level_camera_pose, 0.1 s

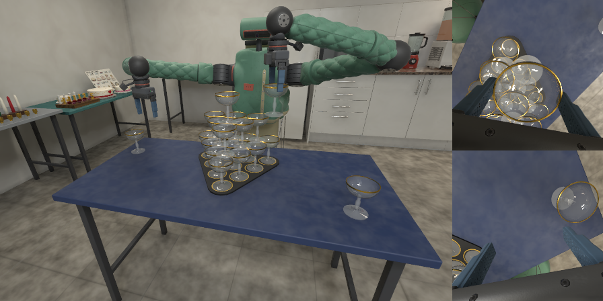R -381 277 1051, 0 100 0, -83 0 56, 102. L 179 141 863, 0 100 -1, 10 -1 -99, 91. Base. Camera 1220, -1 42 91, 100 3 0
R405569513500600500417500556102 L545535466500600499510499401091 B500500500

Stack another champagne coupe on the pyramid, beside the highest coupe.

R394576518500600500418500557102 L534532471500600499510499401086
